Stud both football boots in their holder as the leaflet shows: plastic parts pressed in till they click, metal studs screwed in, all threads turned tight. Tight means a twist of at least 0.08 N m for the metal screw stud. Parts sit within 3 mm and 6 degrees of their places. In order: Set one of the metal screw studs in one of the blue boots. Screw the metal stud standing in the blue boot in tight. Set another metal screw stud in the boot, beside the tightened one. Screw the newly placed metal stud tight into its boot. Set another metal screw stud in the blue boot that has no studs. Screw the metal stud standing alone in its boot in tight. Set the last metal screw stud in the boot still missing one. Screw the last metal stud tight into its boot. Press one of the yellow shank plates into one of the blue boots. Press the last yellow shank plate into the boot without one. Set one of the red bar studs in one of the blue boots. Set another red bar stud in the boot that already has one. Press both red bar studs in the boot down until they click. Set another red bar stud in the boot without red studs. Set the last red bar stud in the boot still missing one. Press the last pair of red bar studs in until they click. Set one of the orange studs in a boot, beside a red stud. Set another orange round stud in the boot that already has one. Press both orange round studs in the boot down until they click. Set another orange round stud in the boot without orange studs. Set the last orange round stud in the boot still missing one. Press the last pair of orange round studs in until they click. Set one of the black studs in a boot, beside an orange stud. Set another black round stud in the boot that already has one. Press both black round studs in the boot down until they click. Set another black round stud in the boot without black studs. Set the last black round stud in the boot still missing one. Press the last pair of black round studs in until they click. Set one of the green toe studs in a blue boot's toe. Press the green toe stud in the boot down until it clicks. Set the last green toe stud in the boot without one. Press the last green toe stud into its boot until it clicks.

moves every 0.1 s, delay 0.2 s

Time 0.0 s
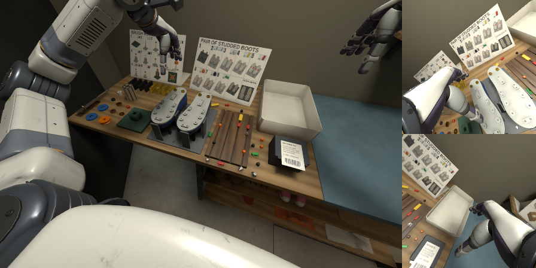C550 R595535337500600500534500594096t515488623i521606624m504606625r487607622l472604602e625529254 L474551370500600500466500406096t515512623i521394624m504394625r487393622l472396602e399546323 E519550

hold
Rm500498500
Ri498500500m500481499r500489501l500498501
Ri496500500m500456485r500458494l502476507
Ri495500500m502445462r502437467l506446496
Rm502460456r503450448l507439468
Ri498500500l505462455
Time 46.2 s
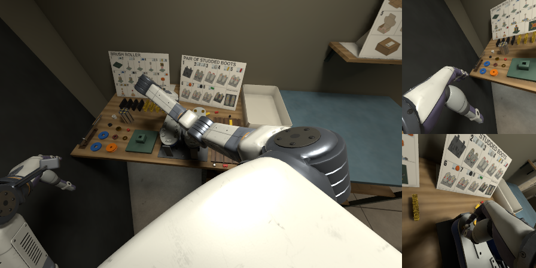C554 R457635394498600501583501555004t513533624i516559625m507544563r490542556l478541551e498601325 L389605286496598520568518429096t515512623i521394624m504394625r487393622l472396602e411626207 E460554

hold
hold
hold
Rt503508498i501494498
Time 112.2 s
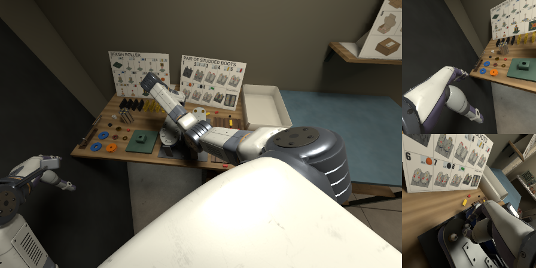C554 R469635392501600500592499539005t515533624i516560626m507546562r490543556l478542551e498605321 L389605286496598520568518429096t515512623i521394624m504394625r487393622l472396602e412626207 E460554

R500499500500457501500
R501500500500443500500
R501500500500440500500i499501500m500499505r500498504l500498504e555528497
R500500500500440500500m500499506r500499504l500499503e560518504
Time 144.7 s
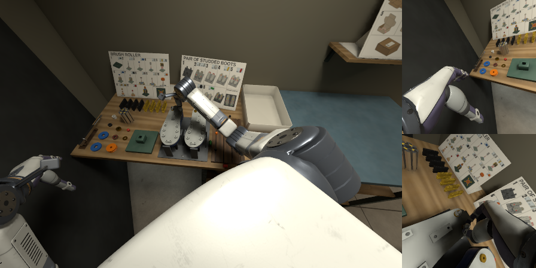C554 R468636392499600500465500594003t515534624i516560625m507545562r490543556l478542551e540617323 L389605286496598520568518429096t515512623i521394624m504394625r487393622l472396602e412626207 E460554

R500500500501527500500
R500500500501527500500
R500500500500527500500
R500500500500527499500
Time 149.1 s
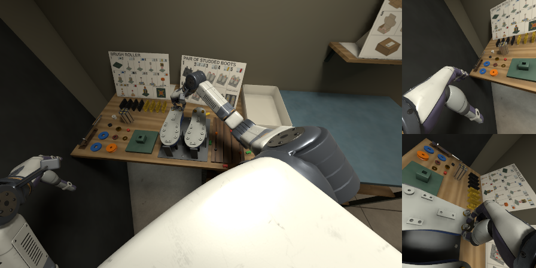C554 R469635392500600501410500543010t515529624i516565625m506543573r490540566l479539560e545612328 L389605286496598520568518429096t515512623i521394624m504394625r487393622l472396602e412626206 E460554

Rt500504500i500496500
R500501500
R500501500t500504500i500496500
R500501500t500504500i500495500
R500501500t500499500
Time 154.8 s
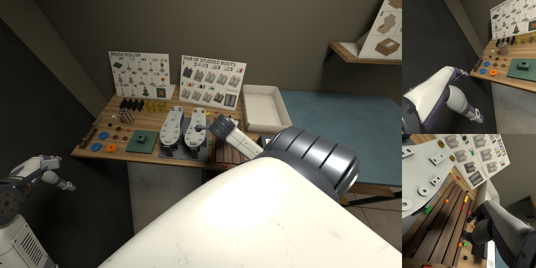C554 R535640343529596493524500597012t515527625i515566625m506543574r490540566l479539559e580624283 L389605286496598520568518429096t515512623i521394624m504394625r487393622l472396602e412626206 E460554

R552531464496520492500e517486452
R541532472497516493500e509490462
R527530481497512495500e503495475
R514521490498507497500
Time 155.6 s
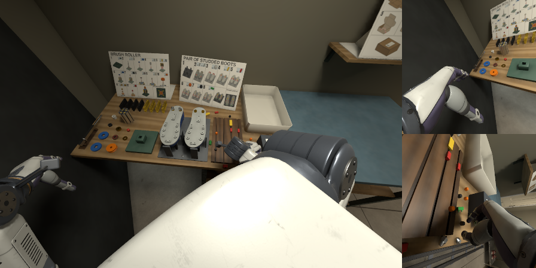C554 R562658323536590476556500583012t515527625i515566625m506543574r490540566l479539559e590617256 L389605286496598520568518429096t515512623i521394624m504394625r487393622l472396602e412626206 E460554

R501501490497500496500e494503494
R502502481494501491500e486508488
R501504480491502486500e471516484
R501506485489502484500e454523481
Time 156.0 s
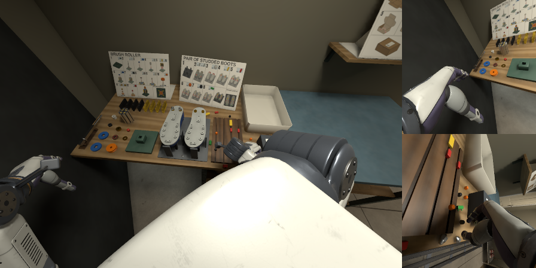C554 R562658320541587472557500583012t515527625i515566625m506543574r490540566l479539559e587619254 L389605286496598520568518429096t515512623i521394624m504394625r487393622l472396602e412626206 E460554

R499508490488502483500e446524481
R499510492488502484500e451520486
R499513494491502487500e468512495
R501517496494501492500
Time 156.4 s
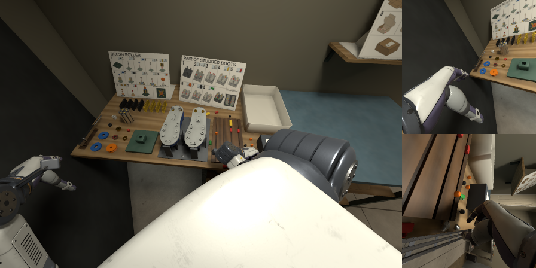C554 R563660315555573460559500581012t515527625i515566625m506543574r490540566l479539559e574625249 L389605286496598520568518429096t515512623i521394624m504394625r487393622l472396602e412626207 E460554

R501517498
R501515499499500499500
hold
R499503500
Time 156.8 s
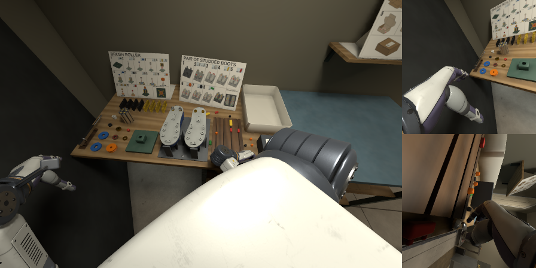C554 R563666313561564454560500580012t515527625i515566625m506543574r490540566l479539559e565629247 L389605286496598520568518429096t515512623i521394624m504394625r487393622l472396602e412626207 E460554

hold
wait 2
Rt500506500i500496500
hold
Rt500506500i500495500
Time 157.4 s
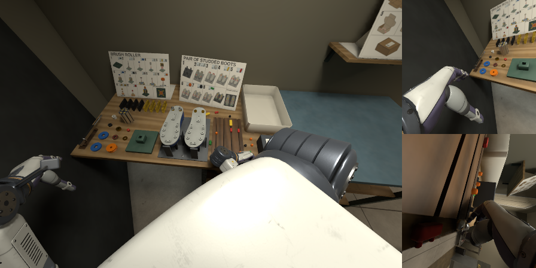C554 R563667313561564454560500580012t515527625i515566625m506543574r490540566l479539559e565629247 L389605286496598520568518429096t515512623i521394624m504394625r487393622l472396602e412626207 E460554

Rt500506500i500495500
Rt501504499i501496499
Rt501509497i501491497m500500497r500501498l500500498
Rt502514495i502487495r500500497
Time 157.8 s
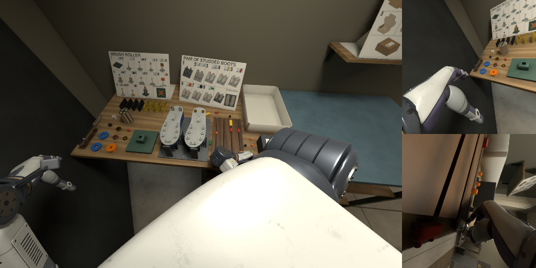C554 R563667313561564454560500580005t514532625i515562626m506543574r490540566l479539559e565629247 L389605286496598520568518429096t515512623i521394624m504394625r487393622l472396602e412626207 E460554

Rt502514495m500500497r500500497l501500497
Rt502515495i502486495m500500497r500500497
R500501500t502512496i502489496m500500497r500500497l501500498
Rt501507498i501493498m500500497r500500497l500500498
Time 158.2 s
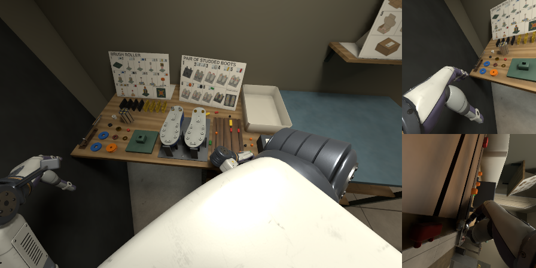C554 R563667313561564454560500580003t515534624i515561625m506544572r490540563l479540557e565629247 L389605286496598520568518429096t515512623i521394624m504394625r487393622l472396602e412626207 E460554

Rt501508498m500500497r500500497l500500498
Rt502510497i501491497m500500497l500500498
R500499500t502513496i502488496m500500497r500501497l500501498
R500494500t502514496i502487496m500500497l500501498
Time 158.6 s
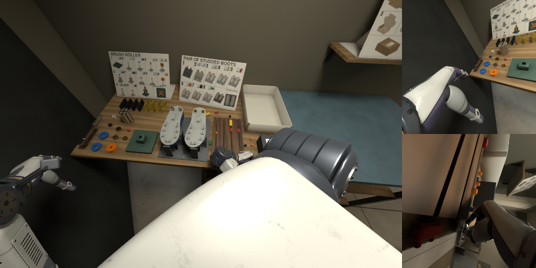C554 R563667313561564454560500580004t514533624i515561625m507544568r490540560l479540554e565629247 L389605286496598520568518429096t515512623i521394624m504394625r487393622l472396602e412626207 E460554

R498488501t502513497i502489497m500500497
R492482506t502507498i501494498m500501498r500501499l500501499e488504503
R485480510500499500500e476508503
R482483512502496502500t501507498i501493498r499502500
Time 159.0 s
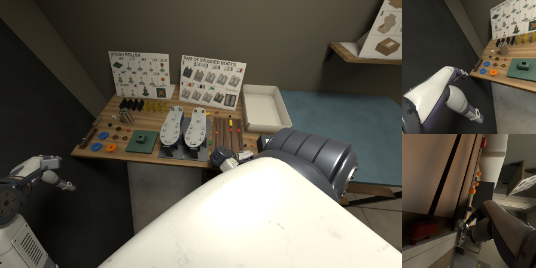C554 R562664314561564454560500580003t515534625i516561625m507544564r490541557l479541552e564629248 L389605286496598520568518429096t515512623i521394624m504394625r487393622l472396602e412626207 E460554

R484488512503493504500m500500501
R488491511504490507500
R491494510505488508500
R493495509505487508500
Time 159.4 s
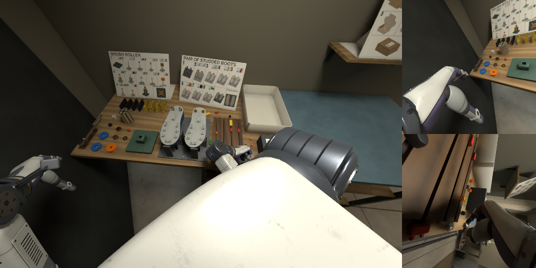C554 R557658318562567458556500583004t515534624i516561625m507545563r490542557l478541551e559631249 L389605286496598520568518429096t515512623i521394624m504394625r487393622l472396602e412626207 E460554

R493495508504487508500
R493495508504487509500
R493496509504487509500
R494496509503487509500
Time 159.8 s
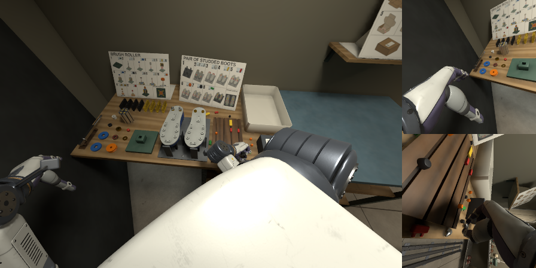C554 R553656323559576474539500592004t515534624i516561625m507545564r490543557l478541551e564628246 L389605286496598520568518429096t515512623i521394624m504394625r487393622l472396602e412626207 E460554

R495496509502487509500e525490501
R495496510502487510500e528489503
R495497510502487510500e526488502
R495497510502488510500
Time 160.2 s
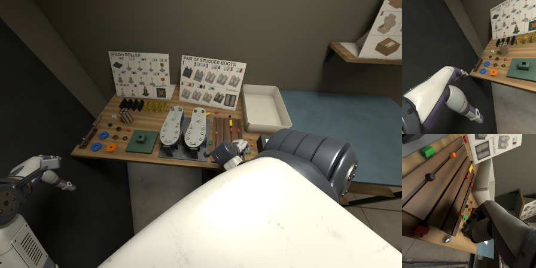C554 R551655326554583486525500597004t515534624i516561625m507545564r490543557l478541551e570626245 L389605286496598520568518429096t515512623i521394624m504394625r487393622l472396602e412626207 E460554

R495497510501487510500
R495497510501487510500
R496498510500487510500
R496498511500488509500t500509498i501491498
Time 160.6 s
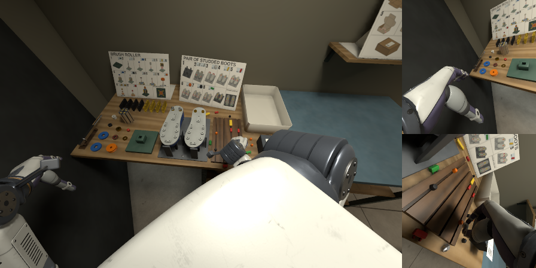C554 R548654331544590496508500600004t515534624i516561625m507545564r490543557l478541551e579622245 L389605286496598520568518429096t515512623i521394624m504394625r487393622l472396602e412626207 E460554

R496498511499488509500t500507498i501493498
R496498511499487510500
R496498511499487510500t501507498i501492498
R497498512498487510500t501509497i501491497r500500499
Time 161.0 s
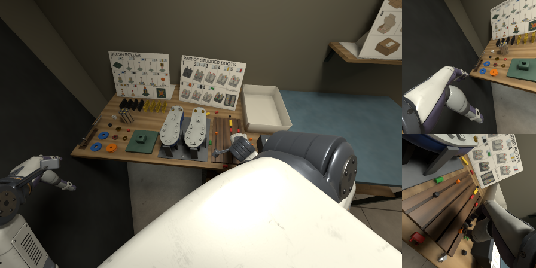C554 R546654335532595503491500600003t515534625i515561625m507545564r490543557l478541551e587617247 L389605286496598520568518429096t515512623i521394624m504394625r487393622l472396602e412626207 E460554

R497498512498487509500t501508498i501493498m500500499
R497499512497487509500t501507498
R496499512497488509500i501494498e524480519
R496499513497488509500m500500501
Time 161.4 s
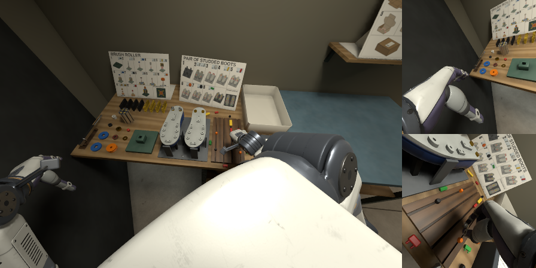C554 R544653340519598505473500596003t515534624i516560625m507545564r490543557l478541551e596611251 L389605286496598520568518429096t515512623i521394624m504394625r487393622l472396602e412626207 E460554

R497499513496487509500
R497500513496487509500t501508498i501493498
R497500513495487509500t501507498i501494498l500500501
R496500513495488509500r500500501
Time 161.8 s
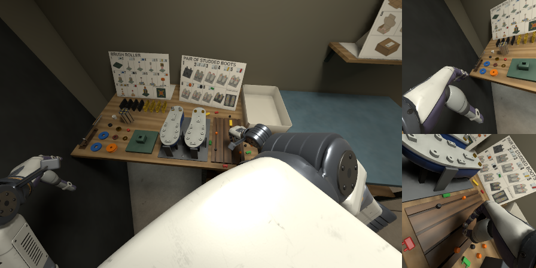C554 R542653345507600503457500590003t515534624i516561625m507545564r490543557l478541551e605603260 L389605286496598520568518429096t515512623i521394624m504394625r487393622l472396602e412626207 E460554

R497499514495488508500t501508498i501493498
R497500513494488508500t501507498
R497500514494487508500
R497501514493487507500
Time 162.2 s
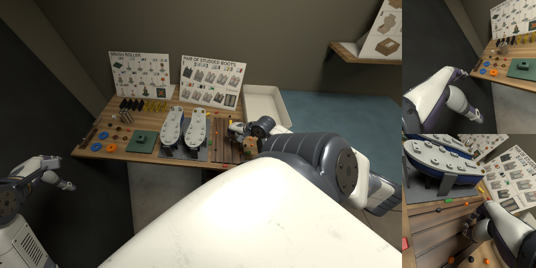C554 R541653349495600496442500582003t515535624i516561625m507545564r490542557l478541552e612594271 L389605286496598520568518429096t515512623i521394624m504394625r487393622l472396602e412626206 E460554

R496501514493487507500
R496501514493487507500
R496501514493488507500
R496501514493488506500
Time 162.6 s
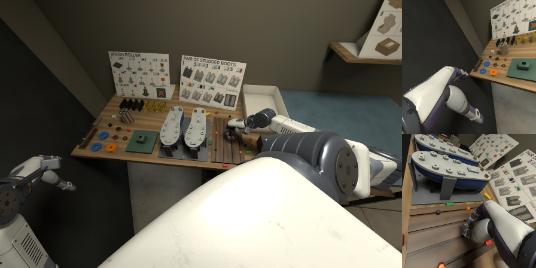C554 R539653355486598485427500569003t515535624i516561625m507545564r490543558l478541552e614586287 L389605286496598520568518429096t515512623i521394624m504394625r487393622l472396602e412626206 E460554

R496501514492488506500t500508498i501492498r500500499
R497502515492487505500t500506498i501493498
R497502515492487505500
R497503515492487505500
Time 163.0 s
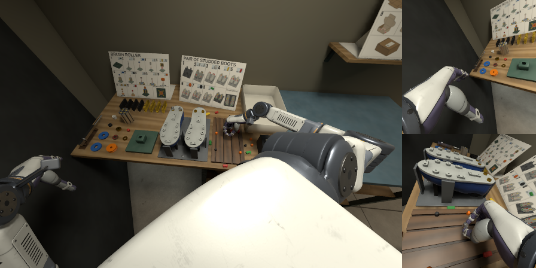C554 R537653360482595474418500557003t515535624i515561625m507545564r490543557l478541552e611586295 L389605286496598520568518429096t515512623i521394624m504394625r487393622l472396602e412626207 E460554

R496503514491487504500t501508498i501492498
R496503514491488503500t501510497i501491497m500500499l501500499
R497504514491488503500t502512496i502489496
R497505514491488503500t501513496i502487496r500501499
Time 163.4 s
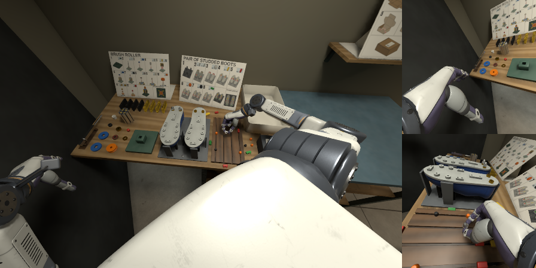C554 R536654365482590460409500542003t515534624i516560625m507545564r490542557l478541552e604589307 L389605286496598520568518429096t515512623i521394624m504394625r487393622l472396602e412626207 E460554

R497506513491487503500t501514495i502487495
R496506513491487502500t501515495i502486495
R496508511491488501500t502515495e460508530
R497511509493490501500e463505526
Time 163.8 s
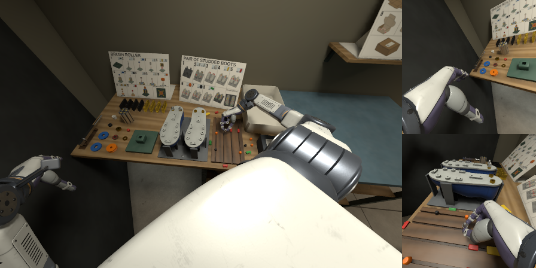C554 R535656370486583445403500524002t515535624i516559625m507545563r490543556l478541551e588596322 L389605286496598520568518429096t515512623i521394624m504394625r487393622l472396602e412626207 E460554

R498513507495492501500t502513496i502489496
R498509504t501508498i501493498
Rt501506498i501495499
hold
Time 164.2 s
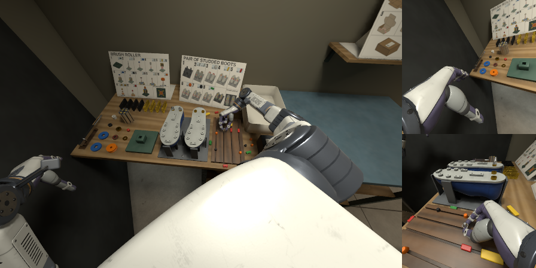C554 R534660373492577437401499512002t515535624i516559625m507545563r490543556l478541551e578598329 L389605286496598520568518429096t515512623i521394624m504394625r487393622l472396602e412626206 E460554

R501500499500500499500m500500501
Ri501493498r500499501l500500501
hold
R500501501
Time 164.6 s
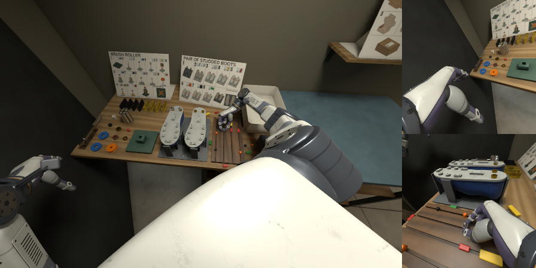C554 R534660373493577436401500511003t515535624i516561625m507545563r490543556l478541551e575598330 L389605286496598520568518429096t515512623i521394624m504394625r487393622l472396602e412626207 E460554

R501503501
R501504500
R501506500
R500506500
